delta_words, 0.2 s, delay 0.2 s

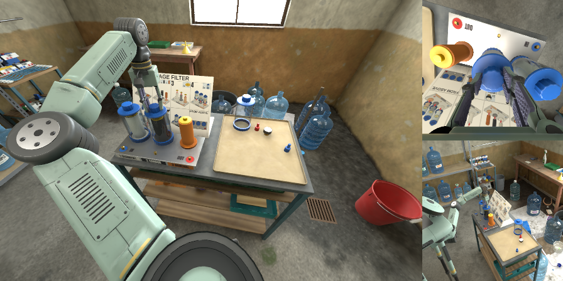R -231 334 537, 0 100 0, -100 0 -6, 40. Camera 557, 0 70 71, 100 0 0

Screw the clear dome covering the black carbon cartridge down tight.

R right 0 ccw 34 open 10
